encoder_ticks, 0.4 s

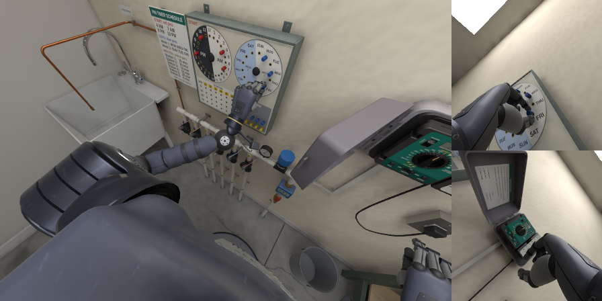R joints -49 29 11 133 43 23 -37, 385 -310 1084, 94 -13 -32, 35 31 88, 11, tips 15 28 125, 16 64 125, 6 44 75, -10 40 66, -21 39 60. L joints 9 39 -29 117 86 43 -64, 568 220 1211, 100 -2 0, 0 0 -100, 1, tips 15 -35 124, 16 -57 125, 7 -45 63, -10 -42 56, -22 -42 51. Torso joints 815. Base. Head 36 55. Camera 109 42 1516, 46 34 -82, 59 -81 0
1486,2373,2173,3560,2535,2313,1627,11,15,28,125,16,64,125,6,44,75,-10,40,66,-21,39,60,2153,2491,1716,3380,3028,2533,1324,1,15,-35,124,16,-57,125,7,-45,63,-10,-42,56,-22,-42,51,815,0,0,2048,2457,2674

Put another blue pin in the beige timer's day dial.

1488,2373,2172,3559,2535,2313,1627,11,16,29,124,15,65,125,6,44,75,-10,40,67,-21,40,59,2160,2488,1714,3370,3027,2529,1329,4,15,-33,124,16,-60,125,7,-45,62,-10,-43,56,-21,-41,51,815,0,0,2048,2457,2674
